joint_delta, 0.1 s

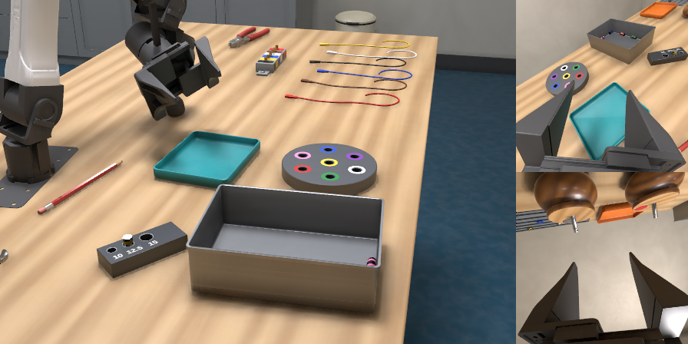R joints -29 -61 154 30 53 -20, 278 -320 127, 88 19 -44, -20 98 2, 75. L joints -59 14 127 71 23 34, 300 379 128, 69 -65 -34, -73 -58 -36, 75. Camera 542 -482 433, -15 88 -45, 99 16 -1

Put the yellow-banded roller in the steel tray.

L558428531408512543500
